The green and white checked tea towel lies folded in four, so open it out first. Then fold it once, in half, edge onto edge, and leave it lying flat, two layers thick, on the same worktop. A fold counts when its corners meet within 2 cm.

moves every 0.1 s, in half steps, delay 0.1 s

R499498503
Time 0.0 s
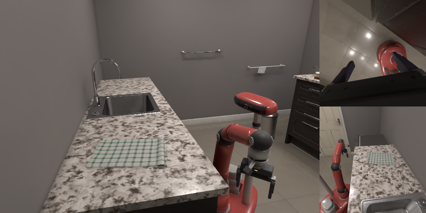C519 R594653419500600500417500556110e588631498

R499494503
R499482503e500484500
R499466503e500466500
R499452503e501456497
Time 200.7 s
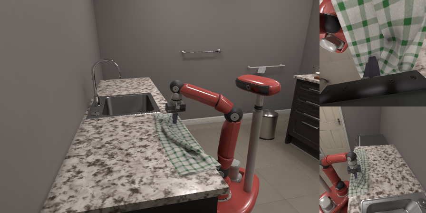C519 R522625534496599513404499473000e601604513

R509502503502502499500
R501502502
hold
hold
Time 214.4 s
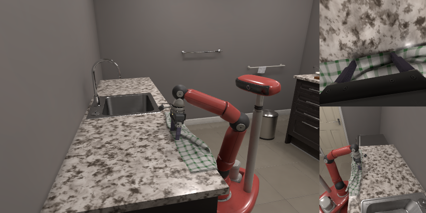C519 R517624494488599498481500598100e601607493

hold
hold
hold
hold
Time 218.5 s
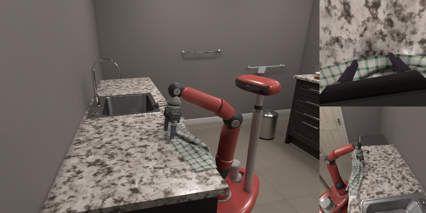C519 R510619486481598494469500595083e595605499

R536490386497480507500e527508475
R539492387497480507488e520508480
R539494387496480505500e515508483
R539494387496482505490e508506483
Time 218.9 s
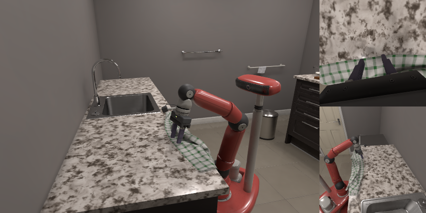C519 R519616458477597489454499589049e600607492

R535496396496482505500e505506482
R533502410496484505495e504508481
R531512423498488501500e506508480
R530524433501492497496e508508476
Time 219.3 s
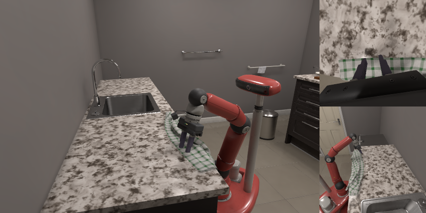C519 R527617438476596485445499583034e601608488

R528530444502494496500e511508476
R525530453501494497500e510510479
R516518473
R506506491499498498500
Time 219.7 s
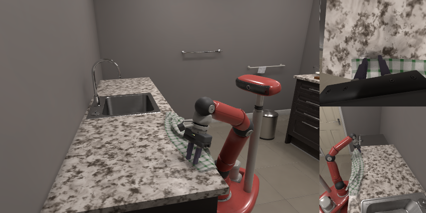C519 R532623428478596485441499581030e603610484

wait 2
R499498503
hold
R503498505
R508498505
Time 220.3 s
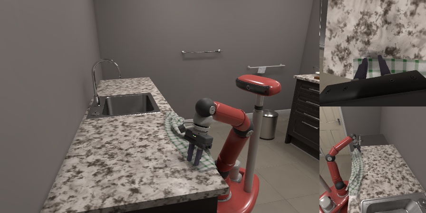C519 R532623428479597485441500581030e603610484

R510498505
R508502505
R504506502
R499508503
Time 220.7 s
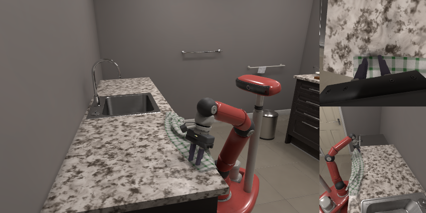C519 R534623428479597485441500581030e605610485

R499508503
R499508503
R499498503
hold
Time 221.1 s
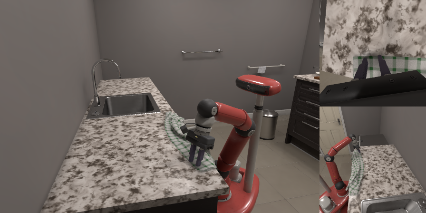C519 R534624428479596484441500581030e605610485

hold
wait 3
R499502503
R497504502
R482504497500506500500
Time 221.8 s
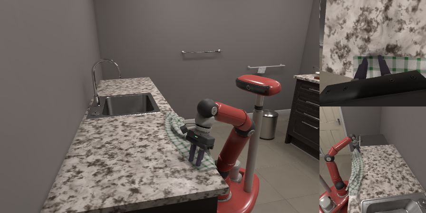C519 R534624428479597485441500581030e605610485

R462504493500510500500
R450504489500512500500
R449504490500514500500
R450504489500514500500
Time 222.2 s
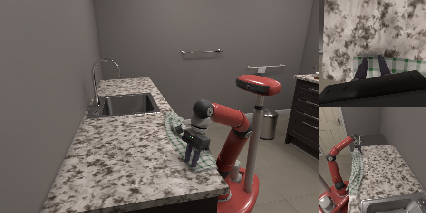C519 R527624427478597486447500585030e598611480

R449504488500514500500
R449504488500514500500
R451504491500512500500
R468504494498508501500
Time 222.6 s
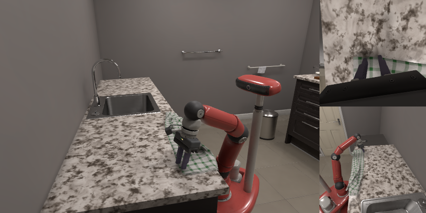C519 R518624424477597489455500589030e592613474

hold
hold
hold
hold
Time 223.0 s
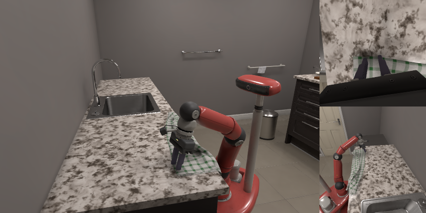C519 R514624424476597489458500591030e589614471

hold
hold
hold
hold
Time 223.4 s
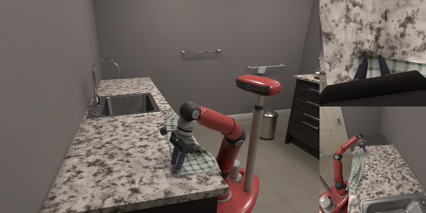C519 R514624424476596489458500591030e589614471

hold
hold
hold
hold
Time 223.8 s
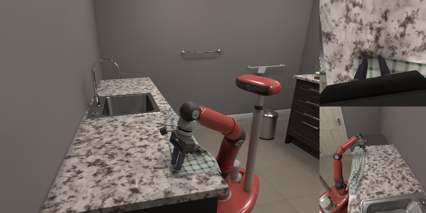C519 R514624424476596489458500591030e589614471

R497472528497502507496
R497444562496504512493
R493442604495506510500
R488462629498506504500
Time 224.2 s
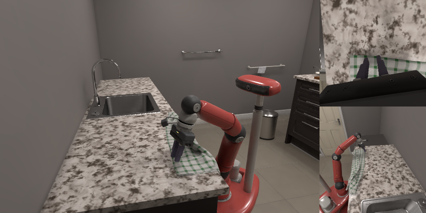C519 R514616435470595487460500592023e592611479

R483476637499508498500
R482482635501510497496e512484552
R485484636502510499500e511490536
R490484635502512499500e512494526
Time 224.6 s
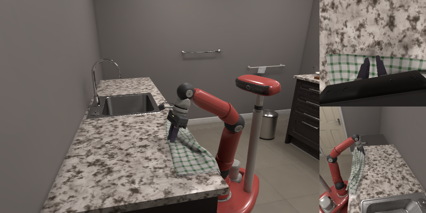C519 R510612463470595489466500594019e595607492

R492488636502516499500e509496518
R495494636501522497500e506496510
R498498637502524496500e501498509
R498500637502524496496e493496512
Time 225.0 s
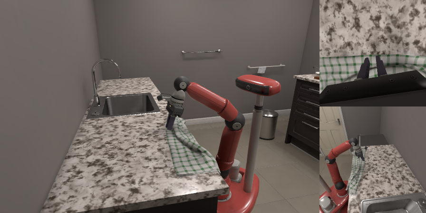C519 R509610491471595493479500598019e596606495

R498500637502524499500e488496518
R497500635501524497500e484494522
R499500624501522497500e479494526
R502502613501522497500
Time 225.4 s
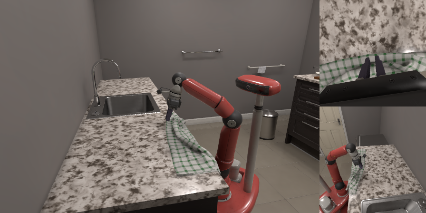C519 R508610519472596498496501600015e592604500

R508508604501520494500
R511512598500518493500
R514514588500516493500
R516516580500516493500
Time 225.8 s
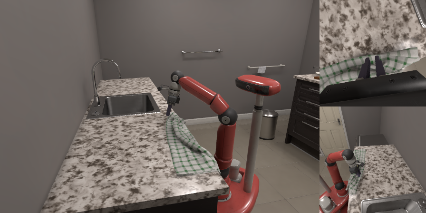C519 R510613540476597501509501600015e589604506

R518516576500516493500
R515516571500514493500
R510510546501508494500
R503504515
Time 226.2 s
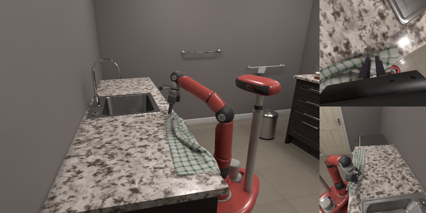C519 R513616553481598503518500598015e587603510

hold
hold
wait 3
R501500497
hold
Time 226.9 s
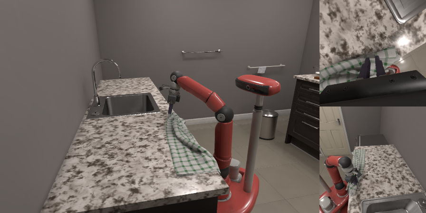C519 R513616554481598504518500598015e587603511

R499500498
hold
hold
R508512497498506497500
R516524495497510492500
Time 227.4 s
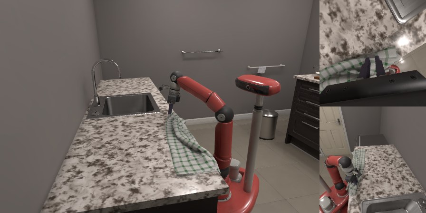C519 R513616553481598504518500598015e587603511

R519530493498510489500e505502478
R517526494497510492500
R511518495498506494500
R503506498499502498497
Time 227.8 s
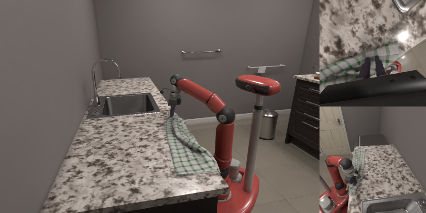C519 R517621552487599503525500597015e588603507

R500500500
R500498500500500500493
hold
R500500500500500500509
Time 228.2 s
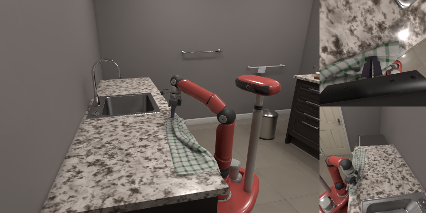C519 R517622552488599503526500596005e588603506

hold
hold
hold
hold
R500504500
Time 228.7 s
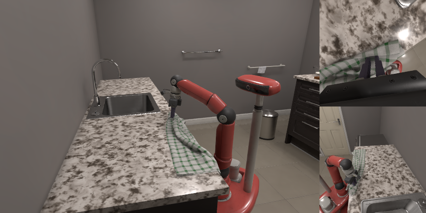C519 R517622552488599503526500596014e588604506

R500510500
R499512498
R500512500
R498512501
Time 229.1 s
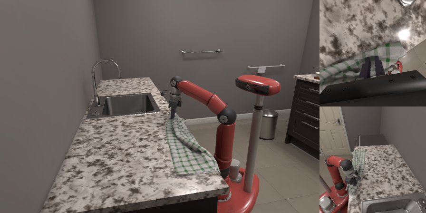C519 R517624552488599503526500596014e589604506

R498510501
R500500500
hold
hold
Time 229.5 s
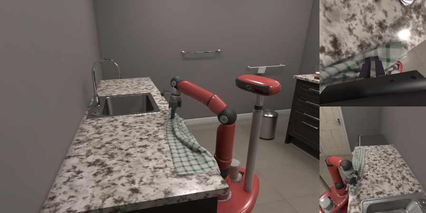C519 R517624552488599503526500596014e589604505

R498500501
hold
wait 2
R500504500
R496506500
